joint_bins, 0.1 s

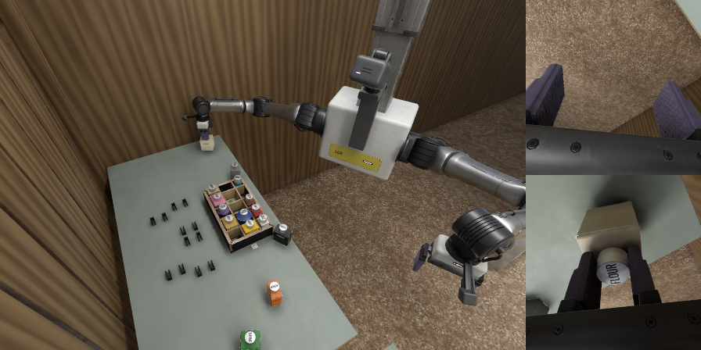R joints -52 55 73 92 69 -105 -153, 148 -754 98, 0 -1 -100, -86 -51 0, 30. L joints 115 52 -97 92 106 -103 41, 529 330 334, 0 0 -100, 0 -100 0, 94. Torso joints 242. Camera 1013 119 961, -61 -37 -70, -52 86 0

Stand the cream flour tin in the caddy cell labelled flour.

131 130 126 141 131 123 153 0 128 128 128 128 128 128 128 255 128
